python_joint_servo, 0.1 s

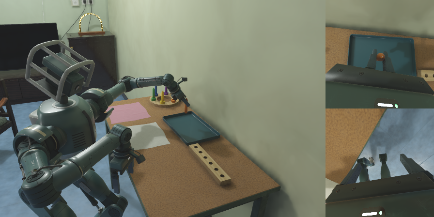R joints 104 44 -87 115 -75 97 -108, 388 -152 928, 0 0 -100, 0 -100 0, 110. L joints 110 90 -95 101 67 -77 44, 463 572 955, 52 34 -79, 54 -84 0, 17. Torso joints 262. Base. Camera 771 -849 1613, -28 86 -43, 95 32 1
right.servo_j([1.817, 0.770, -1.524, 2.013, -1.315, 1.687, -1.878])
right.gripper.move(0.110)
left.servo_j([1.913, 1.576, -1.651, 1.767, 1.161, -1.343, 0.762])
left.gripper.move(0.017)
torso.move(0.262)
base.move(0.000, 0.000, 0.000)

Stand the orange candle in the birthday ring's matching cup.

right.servo_j([1.827, 0.767, -1.519, 2.006, -1.304, 1.697, -1.880])
left.servo_j([1.926, 1.676, -1.613, 1.700, 1.172, -1.350, 0.639])
left.gripper.move(0.011)
torso.move(0.257)
